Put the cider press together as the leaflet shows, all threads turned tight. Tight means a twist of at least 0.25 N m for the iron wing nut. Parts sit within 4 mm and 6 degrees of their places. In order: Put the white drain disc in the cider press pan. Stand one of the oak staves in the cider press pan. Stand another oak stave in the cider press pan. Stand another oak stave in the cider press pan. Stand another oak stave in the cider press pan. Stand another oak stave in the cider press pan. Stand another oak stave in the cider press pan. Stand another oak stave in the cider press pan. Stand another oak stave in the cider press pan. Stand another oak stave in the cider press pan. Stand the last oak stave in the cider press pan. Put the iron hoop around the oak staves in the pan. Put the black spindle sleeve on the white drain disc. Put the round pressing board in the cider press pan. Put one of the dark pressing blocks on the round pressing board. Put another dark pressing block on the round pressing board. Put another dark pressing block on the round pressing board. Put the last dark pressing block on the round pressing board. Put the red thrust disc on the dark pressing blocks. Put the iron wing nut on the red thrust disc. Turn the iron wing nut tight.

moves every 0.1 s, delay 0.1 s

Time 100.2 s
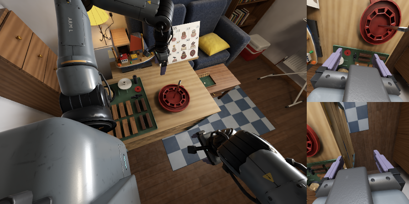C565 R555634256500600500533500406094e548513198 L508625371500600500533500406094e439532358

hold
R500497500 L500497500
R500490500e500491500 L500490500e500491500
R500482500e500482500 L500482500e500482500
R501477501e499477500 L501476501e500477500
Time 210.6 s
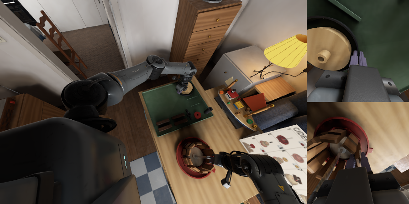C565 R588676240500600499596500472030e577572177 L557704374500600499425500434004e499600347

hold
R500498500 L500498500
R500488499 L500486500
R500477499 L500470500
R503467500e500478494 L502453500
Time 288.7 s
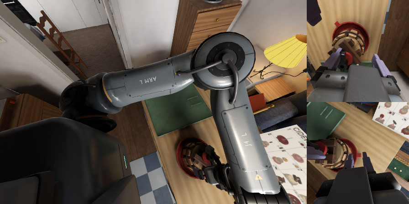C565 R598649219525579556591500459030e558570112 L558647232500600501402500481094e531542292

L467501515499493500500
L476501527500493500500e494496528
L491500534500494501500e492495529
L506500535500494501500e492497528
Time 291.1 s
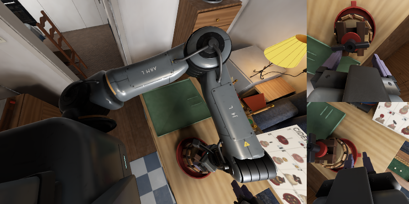C565 R598649219525579556591500459030e558570112 L565649246499600500430500429094e531547303

L527500469501494499500e508505462
L514500461500493499500
L498501460500494500500
L484501465500494500500
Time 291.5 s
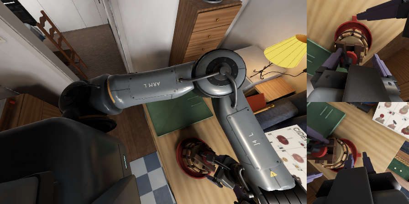C565 R598649219525579556591500459030e558570112 L572649231499600501437500422094e534550287

L473500475500494499500
L465500488500494500500
L465501504499494500500e499498518
L470501518499493500500
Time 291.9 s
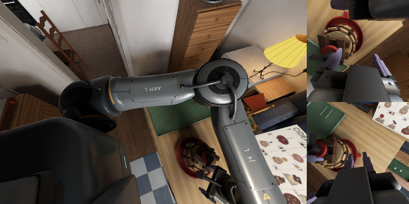C565 R598649219525579556591500459030e558570112 L559649225500600500444500417094e534551288

L482501530500493500500
L494501536500493501500
L510500536500494501500
L524500531500494500500
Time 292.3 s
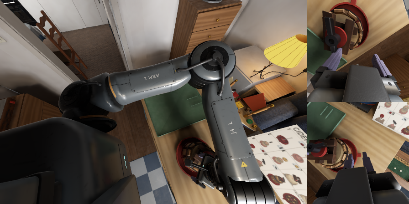C565 R598649219525579556591500459030e558570112 L556649239500600500453500412094e532551303

L536500519500493500500e499499502
L541500504501493500500
L540500488501494500500
L532500478500494500500
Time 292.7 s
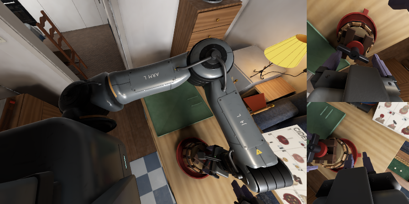C565 R598649219525579556591500459030e558570112 L570649243500600501461500408094e533551302

L518500483
L506500494500499499500
hold
L500500500
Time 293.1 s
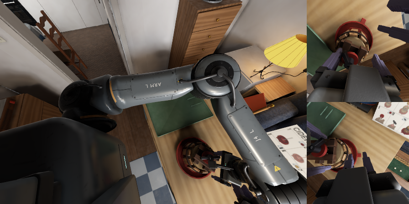C565 R598649219525579556591500459030e558570112 L577649238500600500465500406094e535553292

L499500501
L495501510500502500500
L491501518500503500500
L488500519500500500500
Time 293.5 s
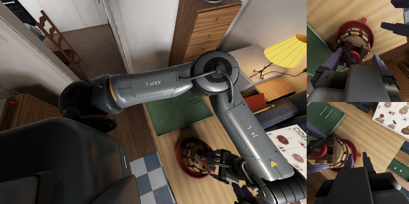C565 R598649219525579556591500459030e558570112 L574649242500600500463500407094e534553297

L487500515500496500460
L491500508500497500460
L496500502500499500460
hold
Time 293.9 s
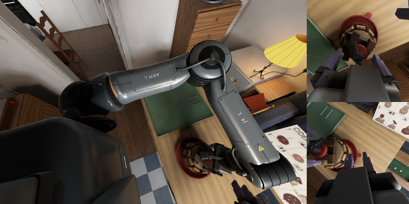C565 R598649219525579556591500459030e558570112 L571649245500600500467500406092e533553303

L500500500500500500460
L500500500500500500460
L500500500500500500460
L500500500500500500460
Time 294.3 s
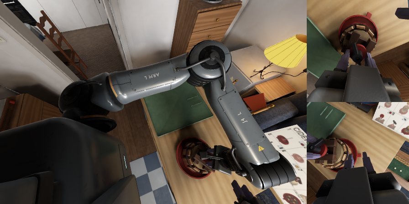C565 R598649219525579556591500459030e558570112 L571649245500600500467500406034e533553303

L500500500500500500466
hold
L500500500500502500500
L500500500500511500500e499493498
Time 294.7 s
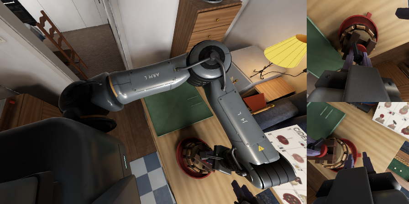C565 R598649219525579556591500459030e558570112 L571649246500600500466500406028e533553303

L500500500500523500500
L500500500500535500500
L500500500500544501500
L500500500500548501500e498486492
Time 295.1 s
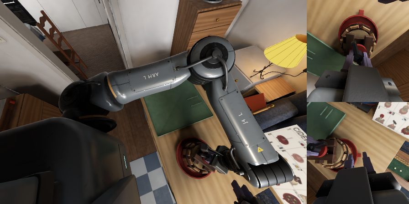C565 R598649219525579556591500459030e558570112 L571650245500600500425500434028e532549301

L500500500500549501500
L500500500500549500500e497485490
L501500500500546500500
L501500500500537500500
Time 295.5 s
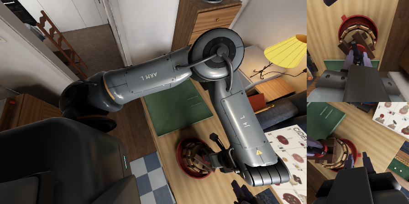C565 R598649219525579556591500459030e558570112 L571650245500600500400500499028e531542297

L501500500500528500500
L501500500500517500500
hold
hold
